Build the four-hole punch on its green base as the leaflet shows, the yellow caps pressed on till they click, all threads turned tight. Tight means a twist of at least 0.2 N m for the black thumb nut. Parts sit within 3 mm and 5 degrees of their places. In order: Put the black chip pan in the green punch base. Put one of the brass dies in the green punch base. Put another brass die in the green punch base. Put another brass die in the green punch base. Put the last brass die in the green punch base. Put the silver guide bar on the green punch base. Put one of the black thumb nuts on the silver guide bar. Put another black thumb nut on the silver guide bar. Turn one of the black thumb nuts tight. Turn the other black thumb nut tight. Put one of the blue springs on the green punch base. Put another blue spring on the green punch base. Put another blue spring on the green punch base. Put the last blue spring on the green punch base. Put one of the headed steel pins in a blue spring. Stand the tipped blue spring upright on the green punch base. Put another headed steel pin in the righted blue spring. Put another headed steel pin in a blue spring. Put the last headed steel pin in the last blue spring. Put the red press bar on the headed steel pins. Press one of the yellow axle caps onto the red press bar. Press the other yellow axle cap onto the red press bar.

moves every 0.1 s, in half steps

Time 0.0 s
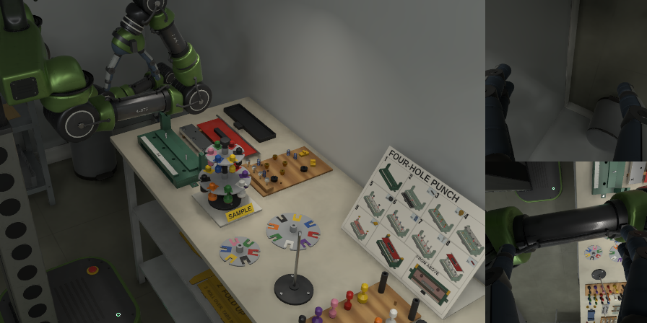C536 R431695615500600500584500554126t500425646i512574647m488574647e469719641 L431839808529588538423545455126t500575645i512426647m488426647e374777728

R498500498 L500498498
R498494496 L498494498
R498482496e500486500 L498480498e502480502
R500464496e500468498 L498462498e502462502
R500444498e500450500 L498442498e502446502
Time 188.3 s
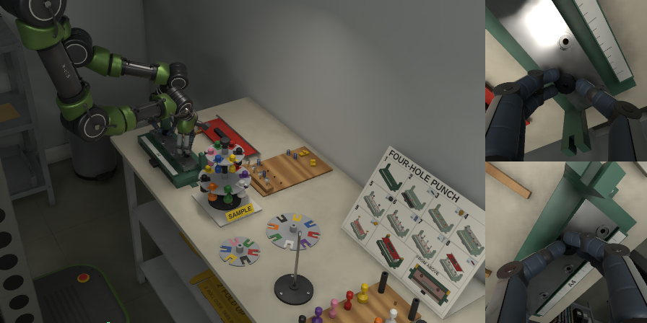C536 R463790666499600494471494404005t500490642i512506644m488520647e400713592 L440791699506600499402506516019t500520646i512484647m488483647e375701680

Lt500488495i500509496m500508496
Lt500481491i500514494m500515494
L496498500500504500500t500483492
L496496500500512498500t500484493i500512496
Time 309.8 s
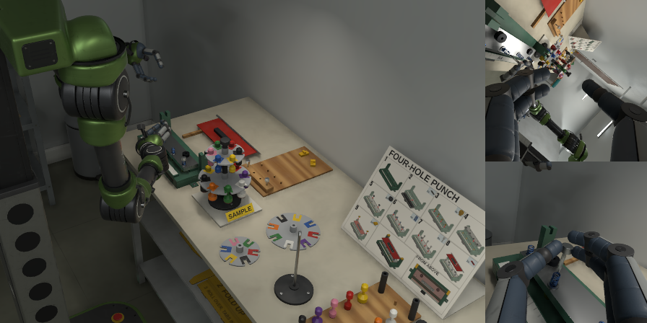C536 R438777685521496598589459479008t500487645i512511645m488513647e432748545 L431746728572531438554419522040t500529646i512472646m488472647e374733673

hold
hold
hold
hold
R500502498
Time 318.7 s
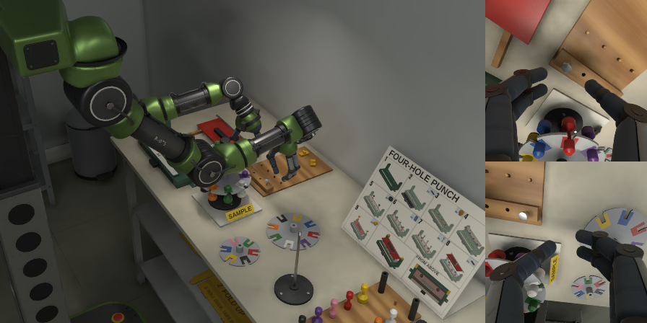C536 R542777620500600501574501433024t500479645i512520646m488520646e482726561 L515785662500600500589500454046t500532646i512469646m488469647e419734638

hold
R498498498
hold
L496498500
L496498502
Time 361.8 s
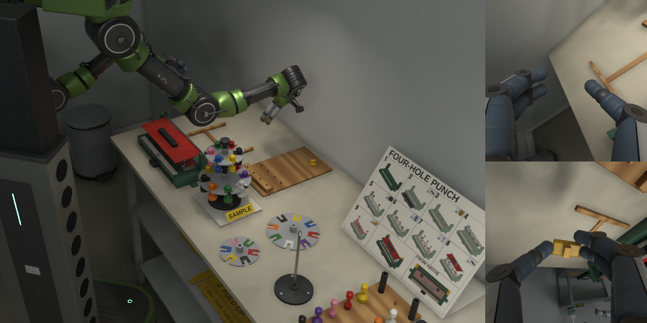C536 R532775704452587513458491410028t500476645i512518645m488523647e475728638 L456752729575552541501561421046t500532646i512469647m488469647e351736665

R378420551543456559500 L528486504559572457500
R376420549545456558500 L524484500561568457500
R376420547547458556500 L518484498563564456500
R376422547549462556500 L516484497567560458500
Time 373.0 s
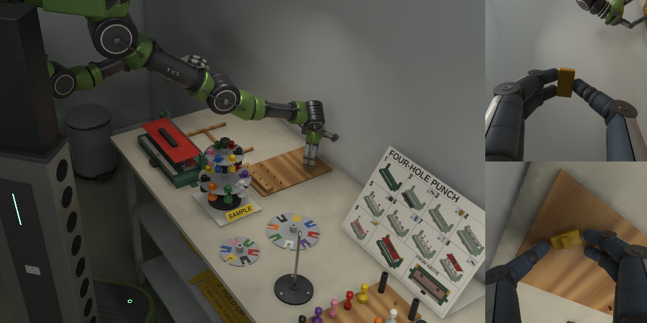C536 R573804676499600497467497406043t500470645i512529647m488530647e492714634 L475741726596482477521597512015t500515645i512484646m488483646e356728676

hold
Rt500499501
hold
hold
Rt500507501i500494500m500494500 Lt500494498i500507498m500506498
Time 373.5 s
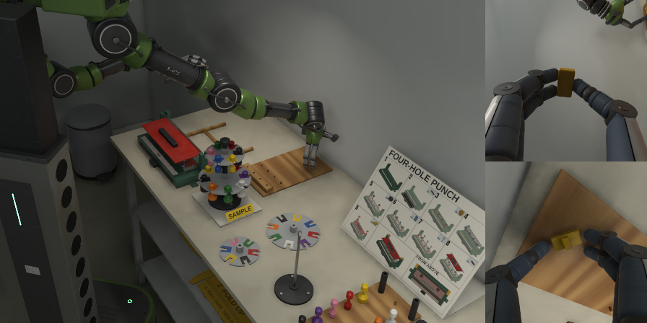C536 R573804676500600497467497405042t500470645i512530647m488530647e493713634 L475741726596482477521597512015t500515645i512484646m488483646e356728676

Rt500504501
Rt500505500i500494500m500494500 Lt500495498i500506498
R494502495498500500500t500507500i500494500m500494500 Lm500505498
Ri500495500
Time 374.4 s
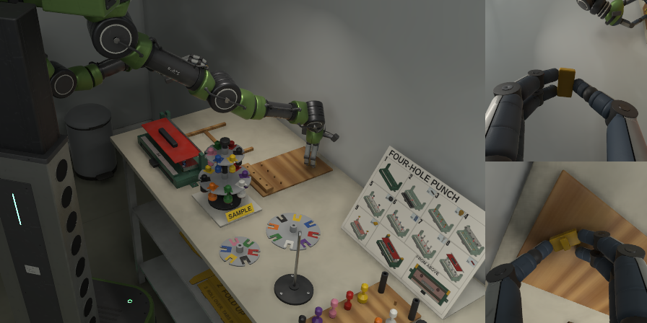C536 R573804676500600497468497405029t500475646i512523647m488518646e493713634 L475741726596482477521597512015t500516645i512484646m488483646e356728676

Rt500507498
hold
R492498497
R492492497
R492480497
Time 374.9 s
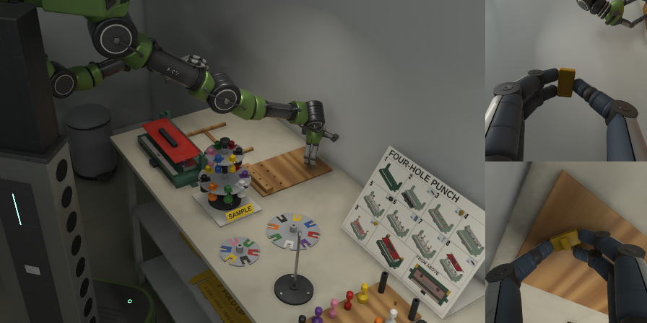C536 R573804676500600497467497406026t500475645i512523647m488515645e492713634 L475741726596482477521597512015t500516645i512484646m488483646e356728676

R494462497
R496456498 L490504497505504508500
L473518494514508523500
L461534493530516544500
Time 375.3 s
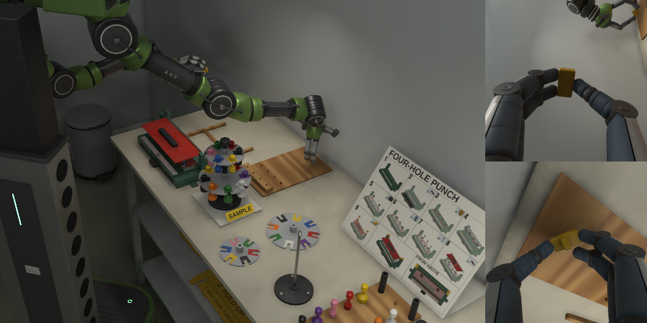C536 R573799676500600497467497406026t500476645i512523647m488515645e489718633 L473742726596489474516598515015t500516645i512484646m488483646e356728676

R496492498 L453548494544522563500
L451556496553526576500
L450558500558526585500
L448562500560524589500
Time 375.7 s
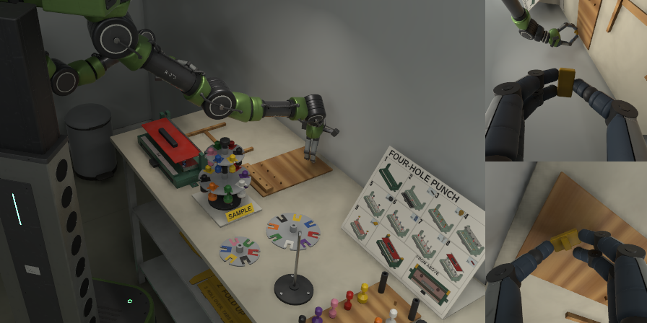C536 R573798676500600496467497406026t500476645i512523647m488515645e489718633 L466753725587534464482589541015t500516645i512484646m488483646e358727677

L444562499558524593500
Rt500505499i500491497 L437560495556524594500
L431560488552522596500
L422562481551522598500
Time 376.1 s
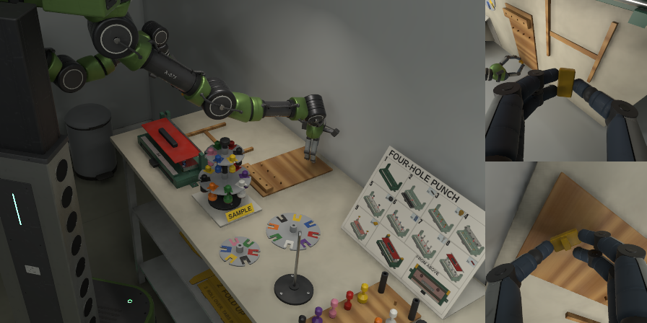C536 R573798676500600497467497406026t500476645i512523647m488515645e489718633 L456764725554580473452556568015t500516645i512484646m488483646e366722675

L413564469549522600500
L413564465544522593500
L417560467537520579500
L436548475527516558500
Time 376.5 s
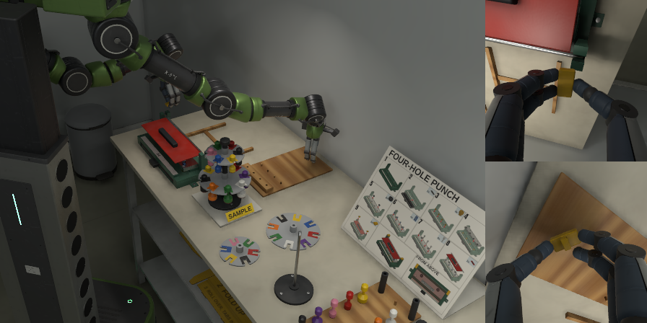C536 R573798676500600497467497406026t500476645i512523647m488515645e489718633 L442774721509599490443513581015t500516645i512484646m488483646e372721668

L458530483517510535500
hold
hold
hold
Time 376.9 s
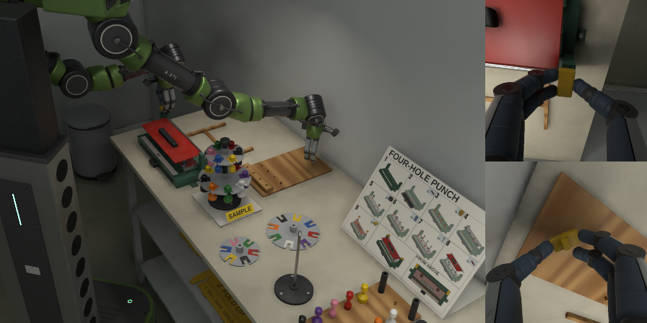C536 R573798676500600497467497406026t500476645i512523647m488515645e488718633 L438777720498600495445503584015t500516645i512484646m488483646e373722666

hold
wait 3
R496494498
hold
hold
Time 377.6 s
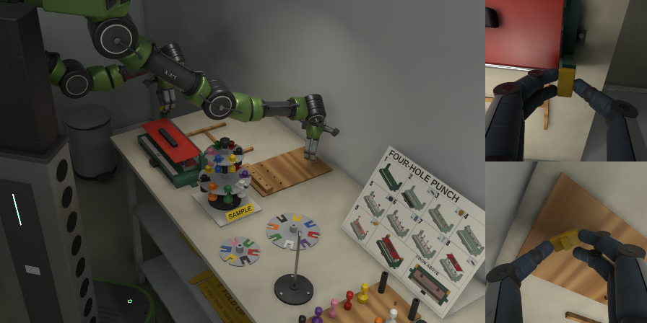C536 R573798676500600497467497406026t500476645i512523647m488515645e488718633 L438777720498600495445503584015t500516645i512484646m488483646e373722665

hold
L496502500500498502500
L496504502498498504500
L496506504
L496506502498500504500
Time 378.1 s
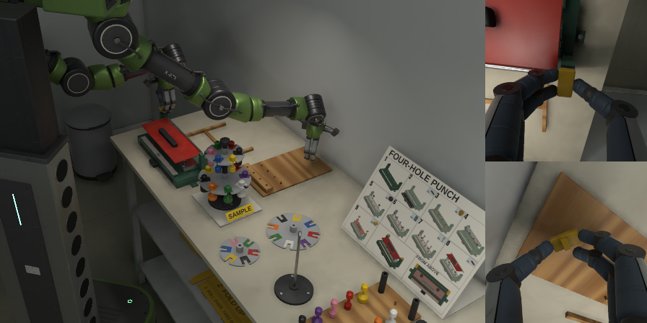C536 R573798676500600497467497406026t500476645i512523647m488515645e488718633 L438778720496600495445502583015t500516645i512484646m488483646e374720666

L498506500
L498506498
L498508498
L496510498
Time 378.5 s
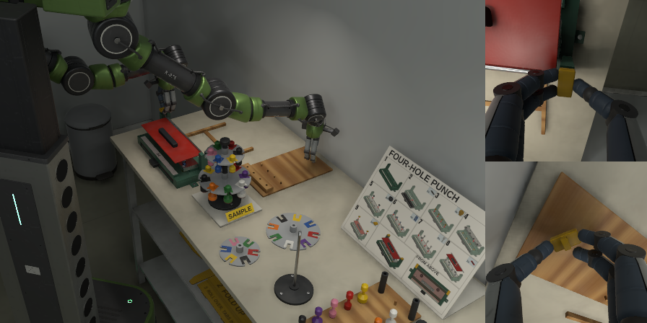C536 R573798676500600497467497406026t500476645i512523647m488515645e488718633 L438779720495600494445502583015t500516645i512484646m488483646e375720667

L496508498
L498508498
hold
hold
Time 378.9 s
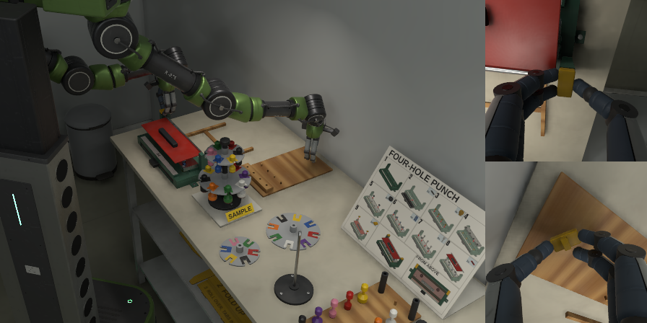C536 R573798676500600497467497406026t500476645i512523647m488515645e488718633 L438781720495600494445502583015t500516645i512484646m488483646e375719667

hold
L496498498
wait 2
Lt500493498i500508498m500507498
Lt500484493i500515494m500514494
Lt500474487i500522490m500522490
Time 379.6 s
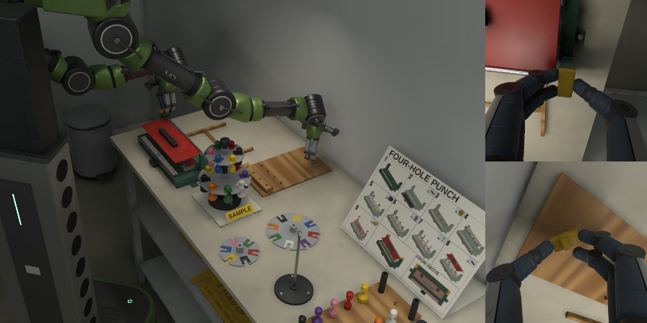C536 R573798676500600497467497406026t500476645i512523647m488515645e488718633 L438781720495600494445502583014t500515645i512484646m488484645e375720667

Lt500473485i500523489
Lm500522490
L498502498t500474486
L498506498
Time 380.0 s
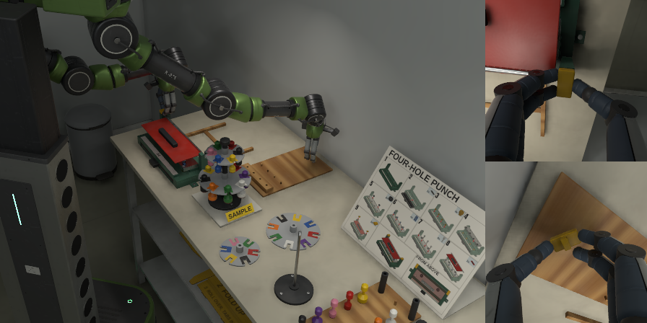C536 R573798676500600497467497406026t500476645i512523647m488515645e488718633 L438781720495600494445502583013t500514644i512484646m488484645e375720667

L498510498t500475487
L496512498
L496516498
L496518498
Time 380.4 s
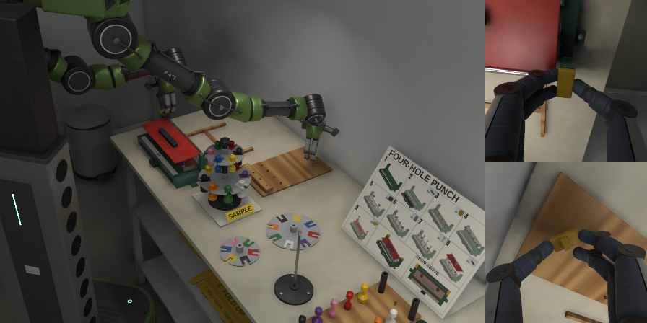C536 R573798676500600497467497406026t500476645i512523647m488515645e488718633 L438781720495600494445502583012t500514644i512485646m488484645e375719667

L496518498
hold
L496518496t500473485m500521491
hold
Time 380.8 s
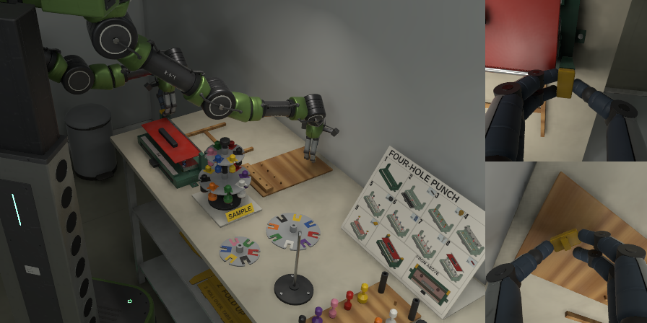C536 R573798676500600497467497406026t500476645i512523647m488515645e489718633 L438782720495600495445502583012t500514644i512485646m488484645e375719667

hold
L496522496
L496526496
L496530496
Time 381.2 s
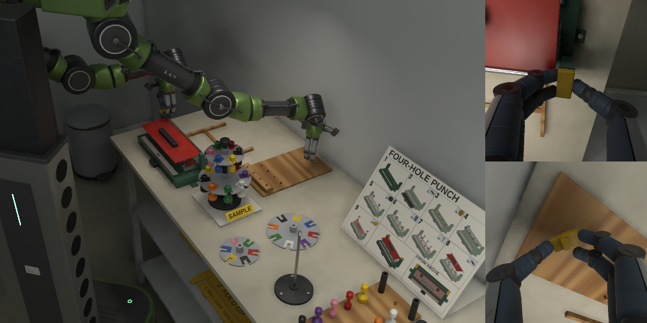C536 R573798676500600497467497406026t500476645i512523647m488515645e489718633 L438782720495600495445502583012t500513643i512484645m488484645e375719667

L496532496
L496532496
hold
hold
hold
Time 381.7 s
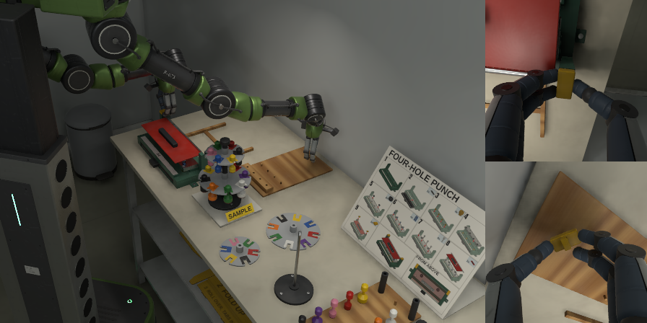C536 R572798676500600497467497406026t500476645i512523647m488515645e489717633 L438782720495600495445502583012t500513643i512485645m488484645e376718667

L496526496
R500500500 L496522496
L496516496
L496512496
L496508496
L496502496
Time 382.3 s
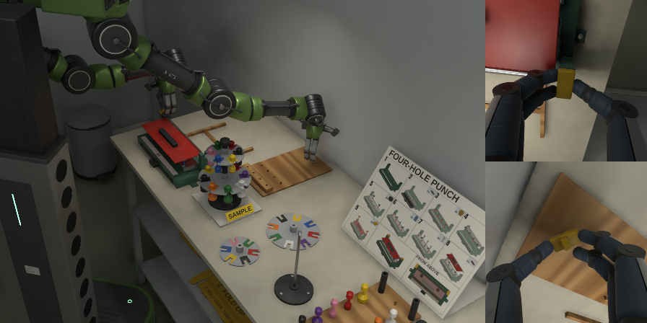C536 R573798676500600497467497406026t500476645i512523647m488515645e489717633 L438782720495600494445502583012t500513643i512485645m488484645e375719667

L496500496
L496500496
L496498496
hold
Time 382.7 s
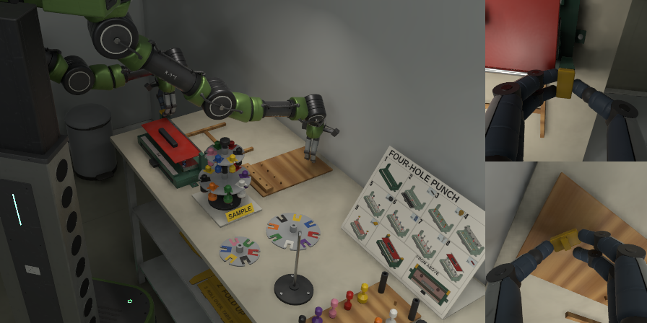C536 R573798676500600496467497406026t500476645i512523647m488515645e489718633 L438782720495600494445502583012t500514643i512484645m488484645e375719667

L496496496
L496494496
hold
L496492496
L496498496
hold
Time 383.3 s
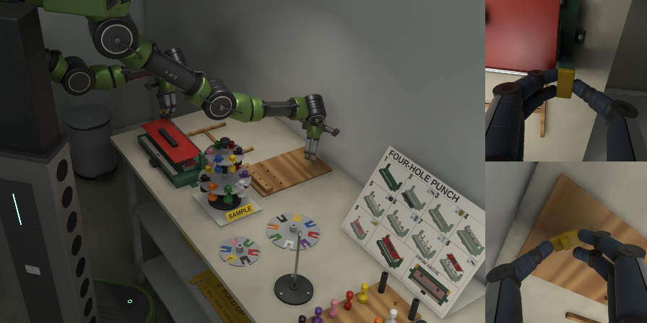C536 R573798676500600497467497406026t500476645i512523647m488515645e488718633 L438782720495600494445502583013t500514643i512484646m488484645e375720667

hold
hold
hold
hold
L496498498
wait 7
Lt500481491i500517493m500515494
Lt500494498i500505499m500505499
L496498496t500501500i500499500m500499500
Lt500502500i500498500m500498500
Lt500503500i500497500m500497500
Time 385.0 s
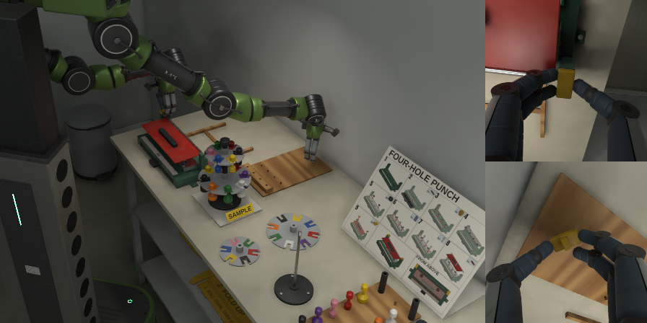C536 R573798676500600497467497406026t500476645i512523647m488515645e488718633 L438782720495600494445502583017t500516644i512482646m488482646e375719667

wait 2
Lt500502500i500499500
L498496498t500503501i500498500m500499500
L498492498t500504501
L498488498
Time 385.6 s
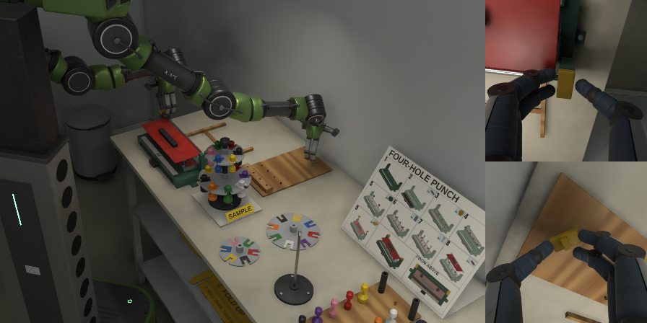C536 R573798676500600497467497406026t500476645i512523647m488515645e488718633 L438781720495600494445502583025t500521645i512479646m488479646e375720667

L498480498t500503501m500499501
L496474498
L496464498
R492492499500500502500 L498458498498496496500
